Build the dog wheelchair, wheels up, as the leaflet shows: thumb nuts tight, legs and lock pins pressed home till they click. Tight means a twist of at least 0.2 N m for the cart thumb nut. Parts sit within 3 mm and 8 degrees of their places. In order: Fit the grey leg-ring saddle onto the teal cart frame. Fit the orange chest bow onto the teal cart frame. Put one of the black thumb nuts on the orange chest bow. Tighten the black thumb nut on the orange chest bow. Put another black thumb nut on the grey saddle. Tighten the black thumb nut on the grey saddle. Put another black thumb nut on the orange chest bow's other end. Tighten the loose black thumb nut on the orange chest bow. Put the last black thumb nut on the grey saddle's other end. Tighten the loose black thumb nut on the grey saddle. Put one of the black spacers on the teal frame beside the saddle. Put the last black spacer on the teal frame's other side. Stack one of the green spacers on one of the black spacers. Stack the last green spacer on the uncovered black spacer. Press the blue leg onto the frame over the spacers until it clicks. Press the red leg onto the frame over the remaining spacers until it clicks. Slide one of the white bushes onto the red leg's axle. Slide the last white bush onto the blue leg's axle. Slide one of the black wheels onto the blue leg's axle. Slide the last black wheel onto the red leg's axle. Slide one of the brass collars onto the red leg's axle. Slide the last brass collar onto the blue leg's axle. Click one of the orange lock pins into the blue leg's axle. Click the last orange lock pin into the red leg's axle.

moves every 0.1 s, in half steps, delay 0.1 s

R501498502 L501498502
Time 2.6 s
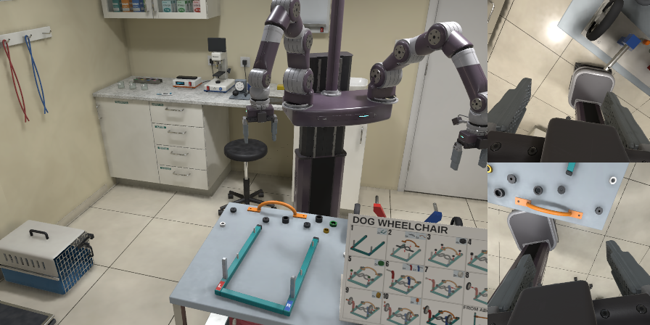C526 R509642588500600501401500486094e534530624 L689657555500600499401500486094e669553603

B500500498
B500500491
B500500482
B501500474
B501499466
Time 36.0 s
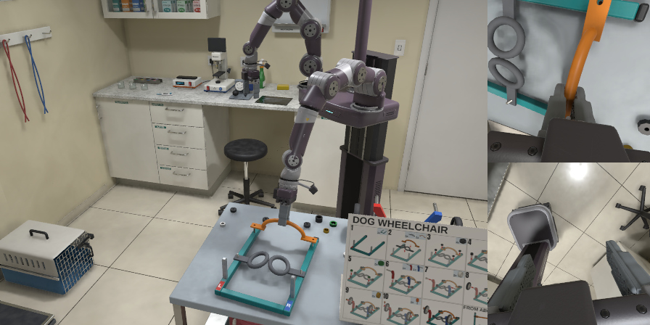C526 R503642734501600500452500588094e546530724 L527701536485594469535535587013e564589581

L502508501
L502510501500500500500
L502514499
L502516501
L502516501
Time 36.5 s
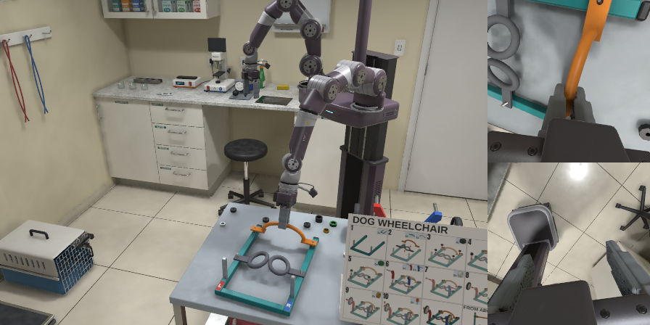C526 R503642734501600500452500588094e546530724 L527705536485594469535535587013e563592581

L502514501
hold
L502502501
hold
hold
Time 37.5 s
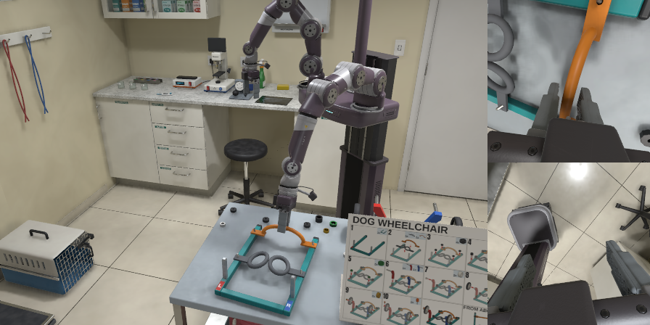C526 R503642734501600500452500588094e546530724 L527708536486594468535535587027e563595581

L502462501
L506450505500500500518
L511454509
L521474521502496501500
L535500533505488503500
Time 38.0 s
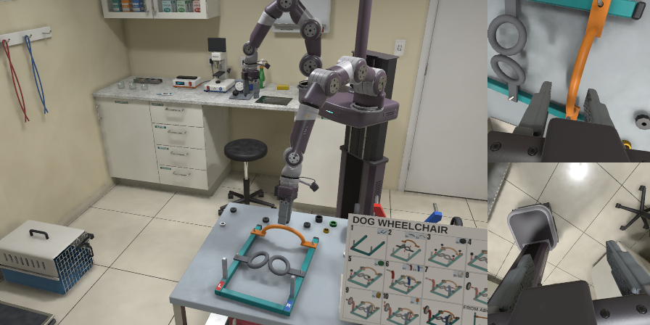C526 R503642734501600500452500588094e546530724 L528698537485594468535535587045e564586582

L541516538510470505500
L538520537516448510500
L535520533521434513500
L531516528521430513500
L526514525520428511500
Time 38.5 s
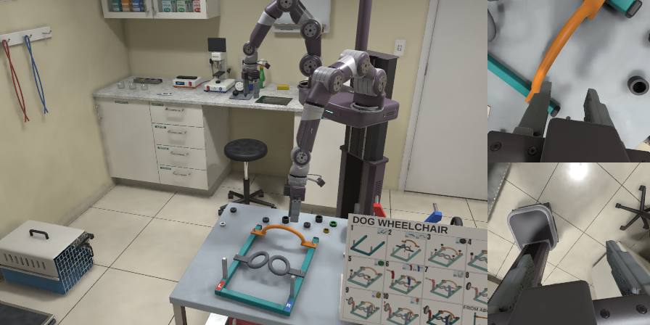C526 R503642734501600500452500588094e546530724 L538702547489596476491524597045e568585584

L526514525519428509500
L526514525519428507500
L526512525518428505500
L525512528518428503500
L525514528515428502500
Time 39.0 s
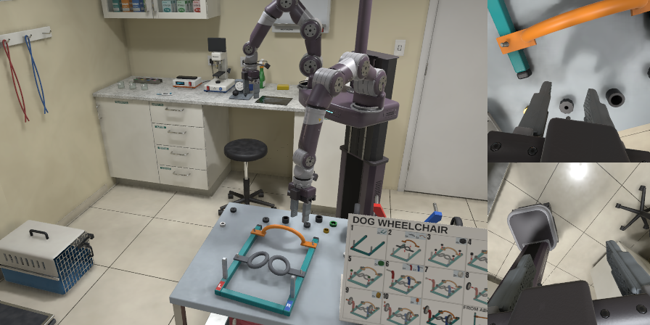C526 R503642734501600500452500588094e546530724 L545707554496599489424504565045e568586581

L526514525515432500500
L526512525515436500500
L526512524510446499500
L520510519506462498500
L515506514504478499500
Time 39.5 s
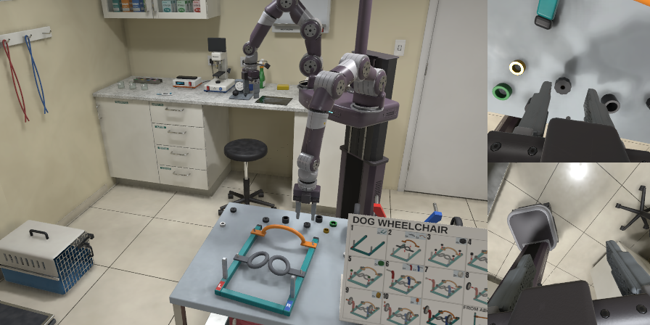C526 R503642734501600500452500588094e546530724 L551711560499600498402500518045e569588580

L509502510504488499500
L506500505502494499500
hold
hold
hold
L502516499501500502500
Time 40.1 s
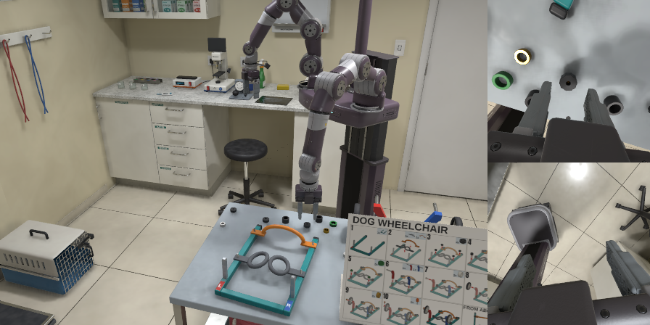C526 R503642734501600500452500588094e546530724 L552712562500600500400500509045e569589580

L504532499
L504534499
L502528499
L500520500
L501514502
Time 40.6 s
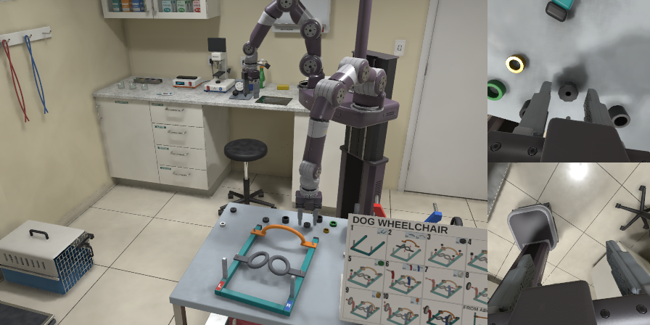C526 R503642734501600500452500588094e546530724 L553719561500600500400500509045e569597579

L502506501
hold
hold
L502498501500500500460
L501498502500500500460
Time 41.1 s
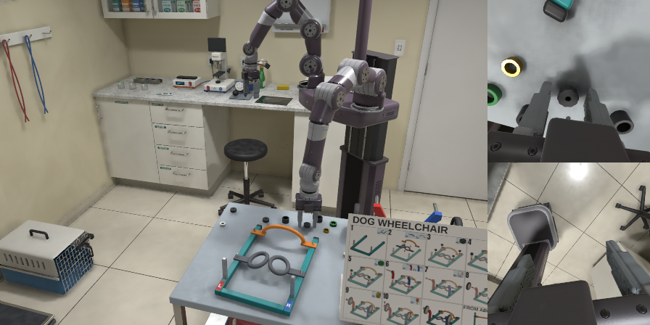C526 R503642734501600500452500588094e546530724 L553721561499600500400499509042e569598579

L501498502500500500473
hold
hold
hold
L502476499500494500500
L503454495500484500500
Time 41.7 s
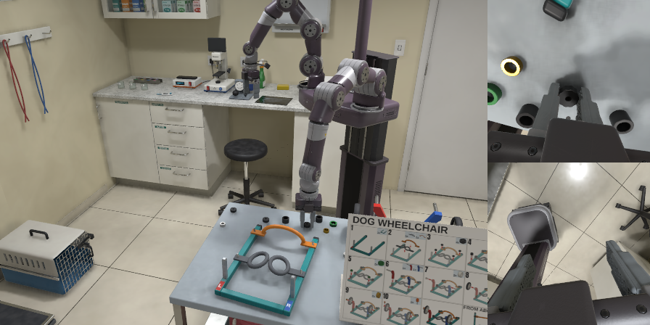C526 R503642734501600500452500588094e546530724 L553720561500600500400500508026e569597579

L504448484500462500500
L503454470500442500500
L502464460500432500500
L503476455499428498500
L505482455499428498500
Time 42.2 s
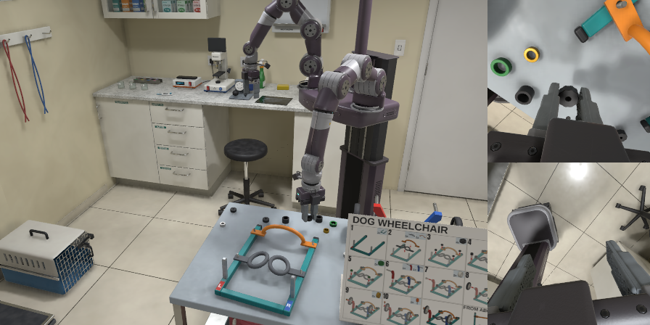C526 R503642734501600500452500588094e546530724 L553708554499600500408499461026e572588577

L504486457500428500500
L503488455500428500500
L503490455500426500500
L505494455498428501500
L505496453498430499500
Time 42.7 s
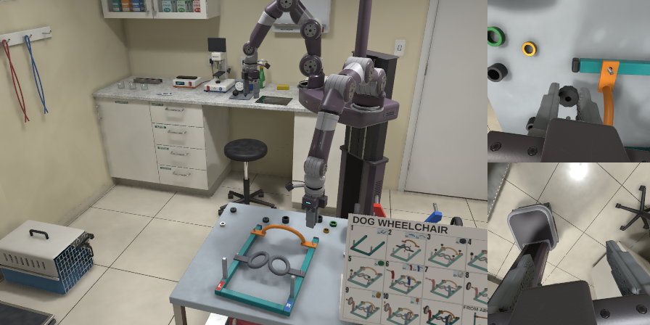C526 R503642734501600500452500588094e546530724 L554705541500600501455500411026e576589572

L504496451498434499500
L503496453498440501500
L503498461498454501500
L504500472500472500500
L503498482500484500500
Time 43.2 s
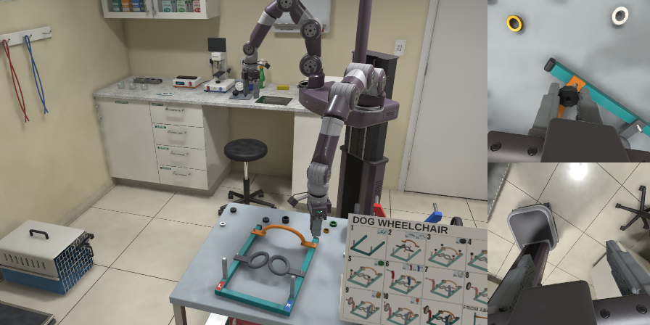C526 R503642734501600500452500588094e546530724 L555705528500600500509500400026e579596568

L501498489498492501500
L501498496498496501500
hold
hold
L496508501
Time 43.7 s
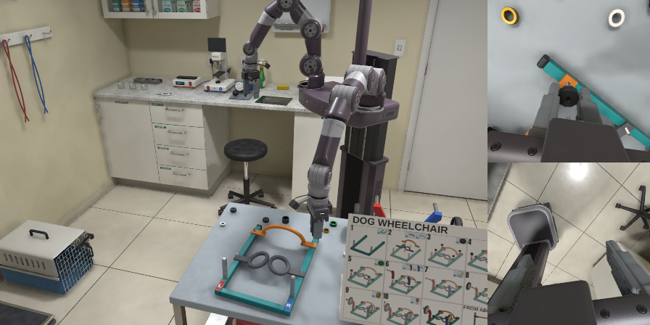C526 R503642734501600500452500588094e546530724 L555705527500600500514500401026e580597567

L492518502499500502500
L492518502
L496512501
L498508501
L501508502
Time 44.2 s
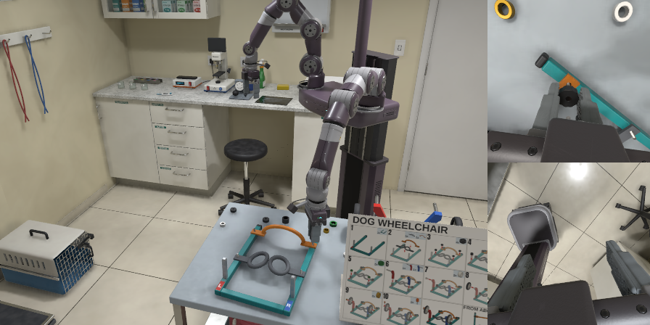C526 R503642734501600500452500588094e546530724 L553709527499600499514499401026e579601568

L501508502
L502508501
L502510501
L501512502
hold
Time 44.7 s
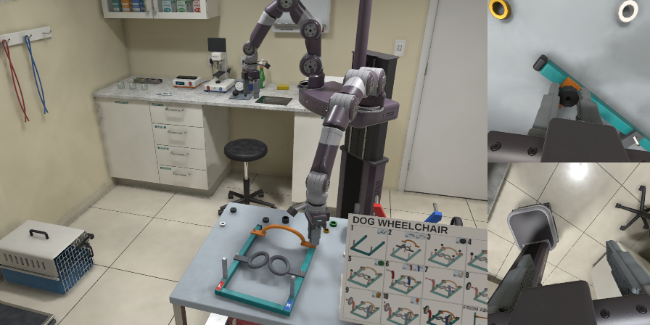C526 R503642734501600500452500588094e546530724 L553713527499600499514500401026e579604568

L502500501
hold
hold
L502498501500548500500
L502498499498596501500
L502498499498610501500
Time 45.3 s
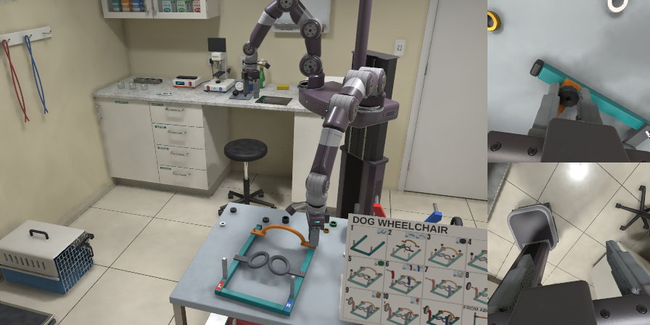C526 R503642734501600500452500588094e546530724 L553713527499600499488499401026e579605568

L500498500498610501500
L500498500498610501500
L501498502498612501500
L501498502498610501500
L501498502496610501500
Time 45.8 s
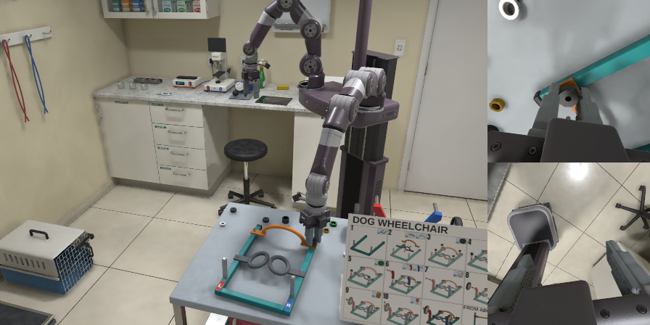C526 R503642734501600500452500588094e546530724 L553713527499600500404499472026e579605568

L501498502497612503500
L501498502498612501500
L501498502500610500500
L501498504500612500500
L501498504498612501500
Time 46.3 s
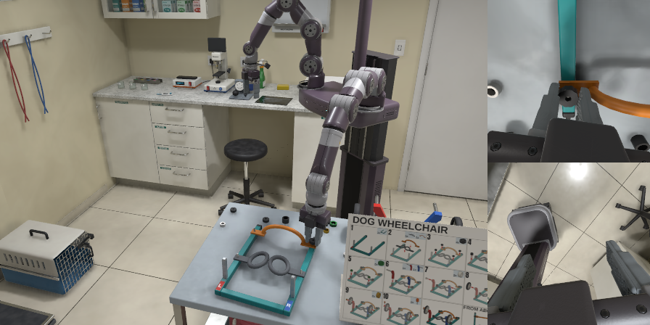C526 R504642734501600500452500588094e546530724 L553713527499600499423499563026e579605568

L503498503498612501500
L503498503498612501500
L503498503498610499500
L503498503498610499500e496500499
L503498503498612499500
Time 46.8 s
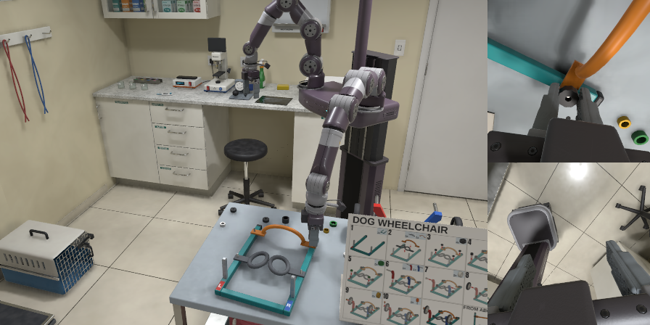C526 R503642734501600500452500588094e546531724 L553713527499600500529501596026e579605568

L503498503498612501500
L502498501498612501500
L502498501496610501500
L502500501496612501500
L502500501498612501500
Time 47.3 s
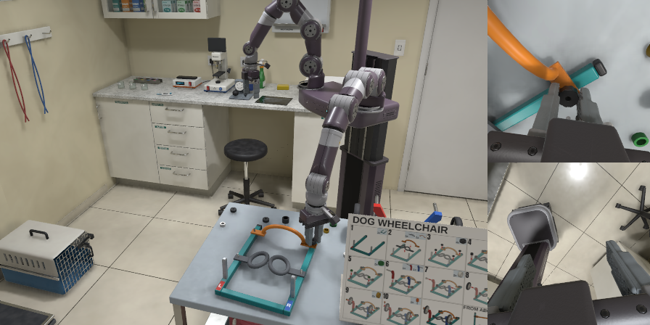C526 R503642734501600500452500588094e546531724 L553713527499600500595501530026e579605568

L502500501498604501510
L502500501498564501506
L502498499500522500500
hold
L501496502
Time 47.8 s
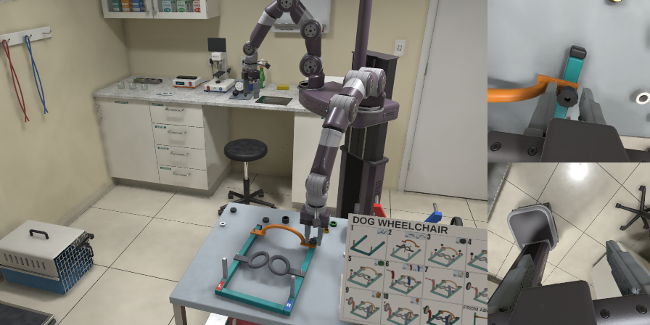C526 R504642734501600500452500588094e546531724 L553714527499600500595500469032e579605568

L501484502
L502476501498492501500
L502482501500454500500
L501492502502412501500
L498496501500394500500
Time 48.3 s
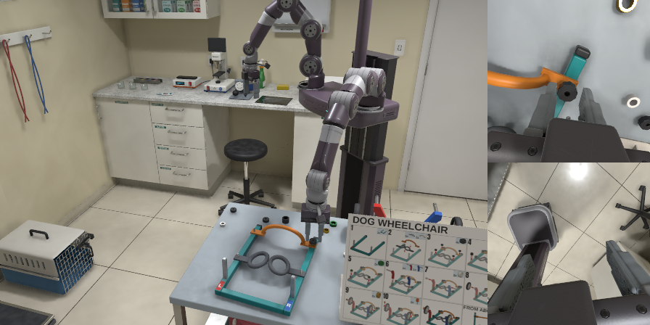C526 R504642734501600500452500588094e546531724 L553710527499600499600501494032e579602568

L501498502500392500500
L501498504502392499500
L501498502502392499500
L501498502500392500500
L501498502500392500500
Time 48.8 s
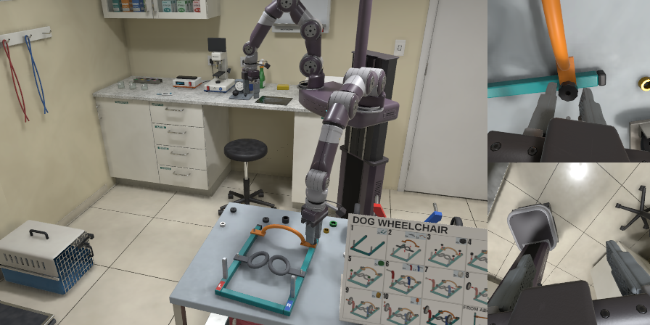C526 R503642734501600500452500588094e546531724 L553710527499600499556501583032e579602568

L501498502502392499500
L500498500502392501500
L500498500500392500500
L502498501500392500500
L502498501502392499500
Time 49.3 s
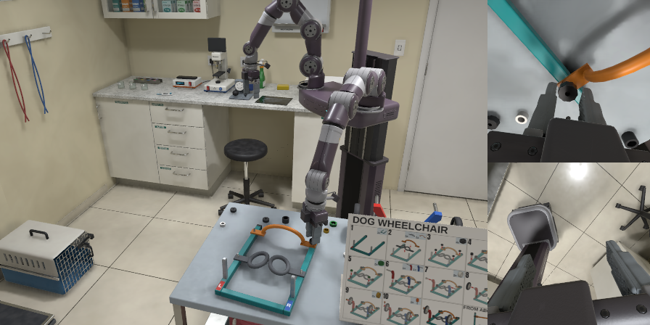C526 R503642734501600500452500588094e546531724 L553710527499600499456500590032e579602568

L502498501502394499500
L500498500500392500500
L500498500501392502500
L502498501501392502500
L502496501500394500500
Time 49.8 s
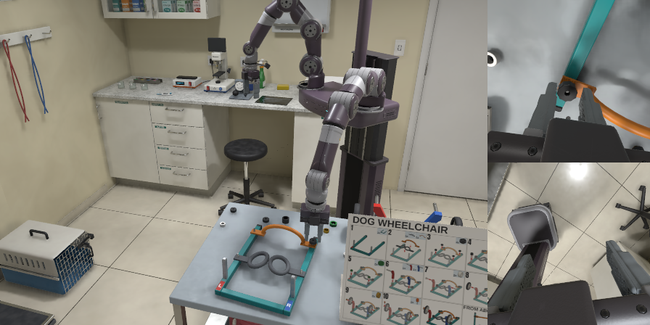C526 R503642734501600500452500588094e546531724 L553710527498600499400498497032e579602568

L502496501502394499500
L502498501502392499500
L502500501500392500500
L501498502500392500500
L501498502500392500500
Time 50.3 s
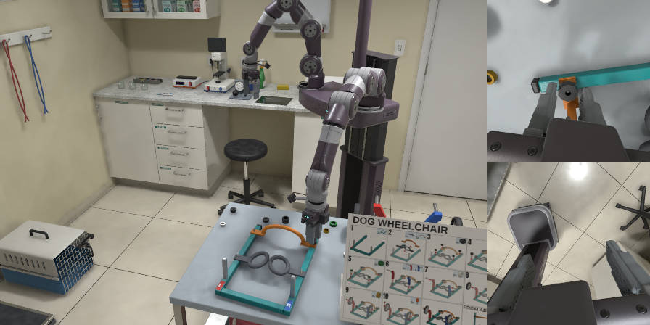C526 R503642734501600500452500588094e546531724 L553710527499600499442499418032e579602568

L502498501500392500500
L502498501500394500500
L502496501500400500500e496494495
L501498502500438500500
L501498502500478500500
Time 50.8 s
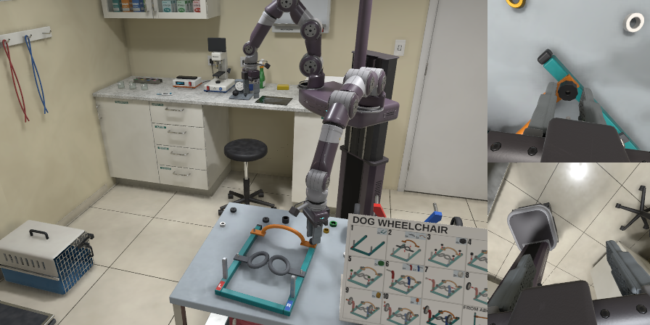C526 R503642734501600500452500588094e546531724 L553710527499600499535500406032e579601567

hold
hold
L501510504
L501522504500502500468
L501516502
